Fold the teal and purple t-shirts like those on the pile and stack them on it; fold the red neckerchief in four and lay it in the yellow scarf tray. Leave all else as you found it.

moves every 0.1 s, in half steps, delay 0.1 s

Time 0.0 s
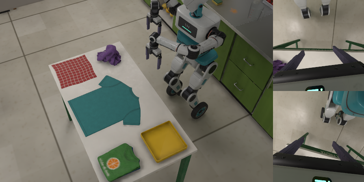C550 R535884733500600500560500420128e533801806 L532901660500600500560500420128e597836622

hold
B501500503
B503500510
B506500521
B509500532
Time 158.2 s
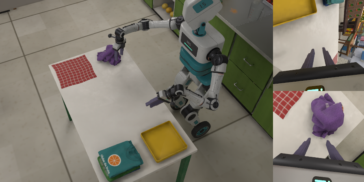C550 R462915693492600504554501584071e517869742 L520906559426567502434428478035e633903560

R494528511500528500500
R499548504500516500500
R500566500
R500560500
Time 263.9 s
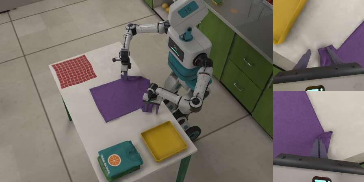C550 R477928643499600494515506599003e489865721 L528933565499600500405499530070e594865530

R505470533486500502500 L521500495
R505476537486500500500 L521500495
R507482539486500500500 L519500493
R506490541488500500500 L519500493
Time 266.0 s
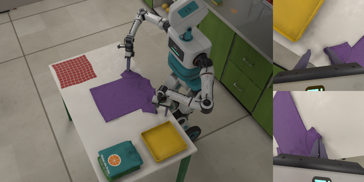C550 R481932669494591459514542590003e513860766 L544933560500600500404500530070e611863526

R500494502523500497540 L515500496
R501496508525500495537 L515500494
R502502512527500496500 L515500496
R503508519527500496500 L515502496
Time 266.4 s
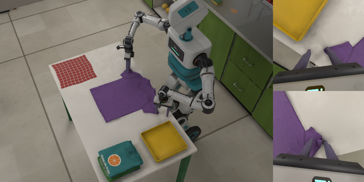C550 R481931670496597475516525595048e507862760 L547933559500600500404501529070e613863526

R504510527527500498500 L515502494
R503510533525500497500 L517500496
R505510537521500497500 L515496496
R507508539517500496500 L511492495
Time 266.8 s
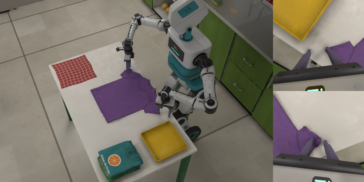C550 R482933676499600494516507598048e502864753 L550933558500600500404500529070e617862525

R507504539510500497500 L508484497
R505498535 L504476499
R505484525 L496466501
R502466514500500500512e506480513 L489458505
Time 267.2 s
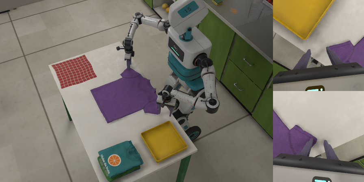C550 R484933684500600500516500599048e504863756 L552929557500600500404500529070e619861525

R499444496e494480497 L481454507
R499434482e484484482 L477458507
R498456484 L483474504
R499486494
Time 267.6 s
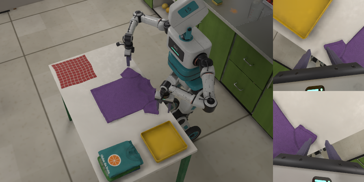C550 R483921683500600500516500599060e503859756 L547920559500600500404500529070e615858525

hold
hold
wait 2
B504500500
B516500500
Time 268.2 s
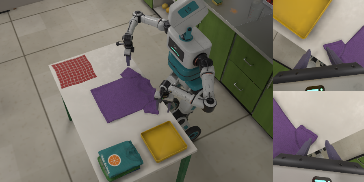C550 R483921682500600500516500599060e502859755 L547920559501600500404501529070e614858525

B532500500
B545500500
B550500500
B547500500
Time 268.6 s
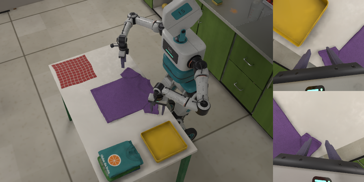C550 R470921675500600500516500599060e492859749 L534920552500600500404501529070e603858520

B537500499
B522500499
hold
hold
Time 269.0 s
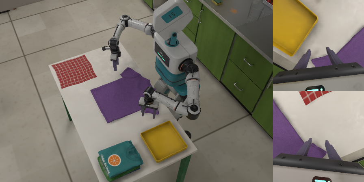C550 R457921669501600500516500599060e477859742 L521920545501600500404501529070e588858512

hold
hold
hold
hold
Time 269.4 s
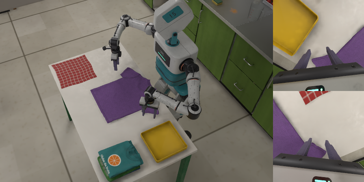C550 R458921670500600500516500599060e477859742 L522920546501600500404501529070e588858512

R497498494500498500500 L499500504500498500500
R492498485500496500506 L497500508500494500505
R487498476500494500500 L494500513500492500500
R484496469500494500512 L494500515500490500510
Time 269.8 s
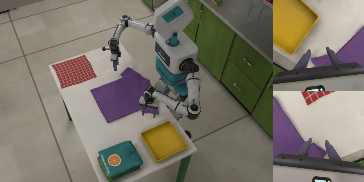C550 R457920667500600500514500599060e476859741 L521920547501600500404501526071e587858512

R481494461500492500500 L493500519500488500500
R478494455500488500518 L493500523500486500506
R477496450500486500500 L490500527500482500500
R475498446500486502508 L490500529500480500506
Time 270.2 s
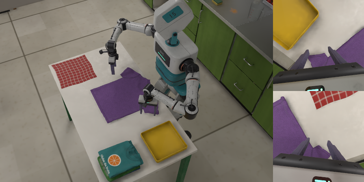C550 R452919658501600500507500600080e471860732 L520920552501600500401501516086e584859513

R474498442500486502500 L490500531500480500500
R474496442500486500507 L490500531502482500506
R476496442500486500500 L490500529502482500500
R478498442498484502508 L490500529500480500506
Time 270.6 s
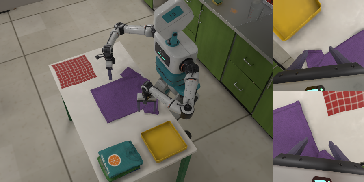C550 R447919646501600501496499600095e466861719 L517920558501600500400501502098e578860514

R478500444498484502500 L490500529500480502500
R478500444500486502507 L488500529500480502506
R480500445500486502500 L488500527500480500500
R480500445500486502504 L488500527500480500504
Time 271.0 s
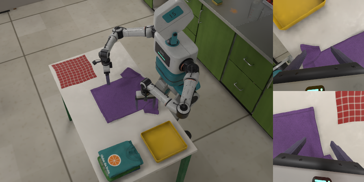C550 R442918633500600501484500599110e463861706 L515920565500600500401500486110e572861516

R480502441498486500500 L488500529502484500500
R481504437498486500504 L490504529502486500503
R481508433500486502500 L488508531500486500500
R481510431500486502503 L488510531500486500504
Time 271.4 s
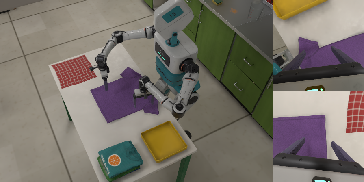C550 R437919620501600500473500596118e463860692 L513920571500600500404500473117e566862518

R481514433498486502500 L488512531500488500500
R483516435498486502504 L488514531500488500504
R484520441500488502500 L488516527500486500500e476504513
R487522450500488502503 L491518521502486500503
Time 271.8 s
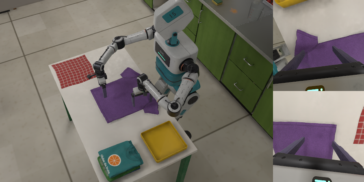C550 R434922605501600500463500593125e466860675 L510923578500600500407500464125e559865521

R491522464498486502500 L494518515502486500500
R493522477498488502500 L497520510500488500500
R495524489500494502500 L497522506
R499524496500498502500 L500524502500498502500
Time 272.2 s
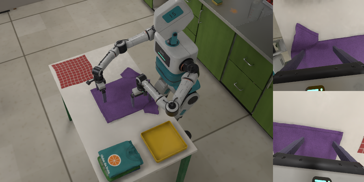C550 R432927599501600500455500589128e470860663 L508927581500600500411500455128e556866523

R500522500 L500522500
R500522502 L500520500
R500518500 L500516500
R500512500 L500512500
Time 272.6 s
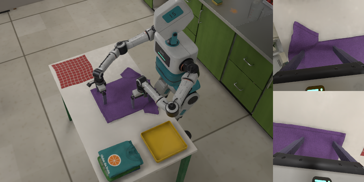C550 R432932598500600500455500589128e471863663 L508932581500600500411500454128e557869524

R500506500 L500508500
hold
L500500500
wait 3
R500502500 L500502500
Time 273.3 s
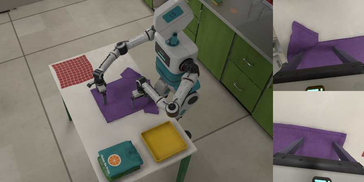C550 R432934598500600500455500589128e471863663 L508933581500600500411500454128e557870524

hold
R500502500 L500504500
R500504500 L500504500
L500504500
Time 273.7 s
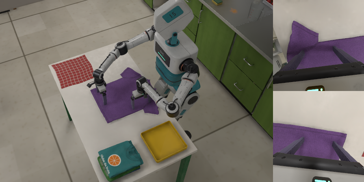C550 R432934598500600500455500589128e471863663 L508934581500600500411500454128e557870524

L500506500
L500504500
R500504500
L500504500500500500500
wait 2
R500504502 L498504498500502500500
R497504506500504500500 L495504493500504500500
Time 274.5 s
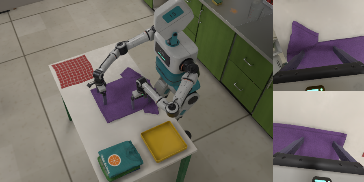C550 R432934598500600500455500589128e471864663 L508934581500600500411500455128e557870524

R495504509500508498500 L490504488498508500500
R492504515500510498500 L486504482498512500500
R492504517500514500500 L481504477500514500500
R493504519500516500500 L477504475500514500500
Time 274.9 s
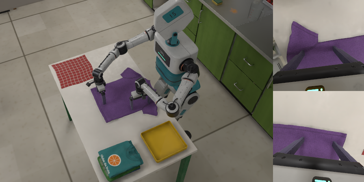C550 R431934601500600500460500592128e470864664 L506934578500600500408500461128e557869524

R493504521500516500500 L477504475498516500500
R493504523502518500500 L477504477498518500500
R493506523502518498500 L475504476498518500500
R495506522500516498500 L475504476498516500500
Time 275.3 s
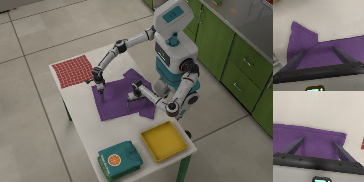C550 R429934605500600500472500596128e468865669 L501934573500600500404500473128e557868523

R495504523500518500500 L475504476500516500500
R497504524500518500500 L473504478500518500500
R497506522500518500500 L473504478498518500500
R497506520502516498500 L475504478498516500500
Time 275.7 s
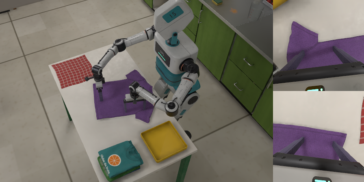C550 R429934609500600500485500599128e467865674 L496934569500600499401500485128e556867524

R499506520502516498500 L475504480498516500500
R501506518500516500500 L476504483498516500500
R499506518500514500500 L480504485498512500500
R500506514500510498500 L486504488498508500500
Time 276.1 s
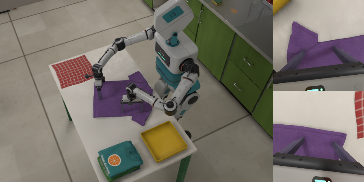C550 R429934613500600500496500600128e466866678 L491934565500600498400500497128e554866525

R501506508 L491504493498506500500
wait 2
L498504498
hold
R501506504502502500500 L496504497
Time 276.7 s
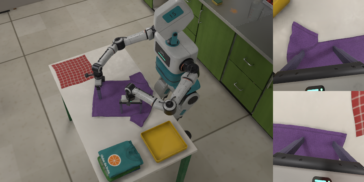C550 R429934614500600500499500600128e465867680 L489934564500600498400500500128e553866526

R501504506502506500500 L493504495500502500500
R503504510500508500500 L487504492500506500500
R502506514500510500500 L483504490498510500500
R502506516502514500500 L478504487498512500500
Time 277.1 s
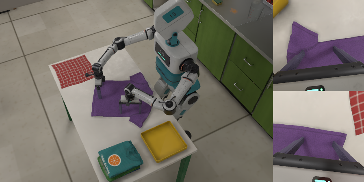C550 R429934615500600500503500600128e465867681 L488934563500600498400500502128e552866526

R503506519502516500500 L474504484498516502500
R505506519500516498500 L472504484498518502500
R507506519500516498500 L472504484496516499500
R507506519502518498500 L470502486496516501500
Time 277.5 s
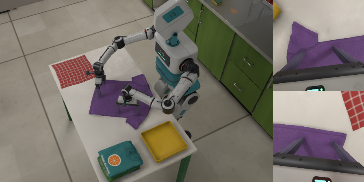C550 R430934618500600500514500599128e465868685 L483934561499600497401500514128e549865528

R507506519502518500500 L470502486498518502500
R509506519500518500500 L470504486498518502500
R510506518500518498500 L469502488496516501500
R510506518502518498500 L467502487496516501500
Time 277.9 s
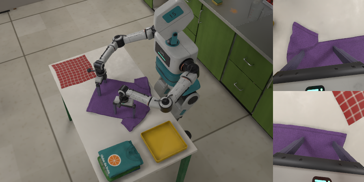C550 R431934622499600500526500596128e464869690 L477934558499600495403500526128e546865530

R512506516502516500500 L467502487498518502500
R512506516500516500500 L469502490498518502500
R514506516500518498500 L469502492496516501500
R514506516500518498500 L469502492495518503500
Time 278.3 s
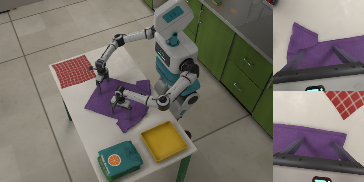C550 R434934625499600500538500592128e464870694 L470934555498600494408500538128e542864533

R514504514500518498500 L471502492495518503500
R514504512502518500500 L471502492496516501500
R514506512502518500500 L471502494496516501500
R516506512500518498500 L471502494497518504500
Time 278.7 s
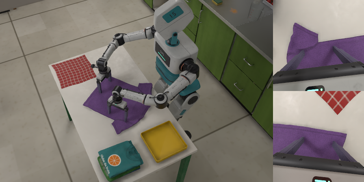C550 R437934628499600500550500586128e465871697 L464934554495600492413500550128e538863537

R519504511500516498500 L470502496497518504500
R519504511500516500500 L470502496495516503500
R517506508500518500500 L470500498495516503500
R519506507500518498500 L470500498497516504500
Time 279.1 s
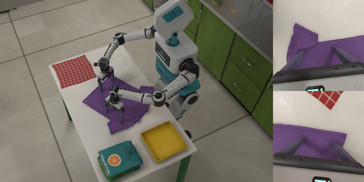C550 R440934630499600500561501579128e465872701 L457934553492599490421500561128e535863541

R519506507500518498500 L470502498497516504500
R519504507500518500500 L470500498495518503500
R520506505502516500500 L472500500495518503500
R522506503500516498500 L472500500497516504500
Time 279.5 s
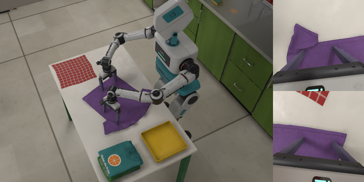C550 R444934631499600500571501570128e465873703 L451934553489599489429500571128e532862545

R524506503500518498500 L472500500497516504500
R522506503500518500500 L471500502497516506500
R522504503500518500500 L473500504497516506500
R522504501500516498500 L475502503497516504500
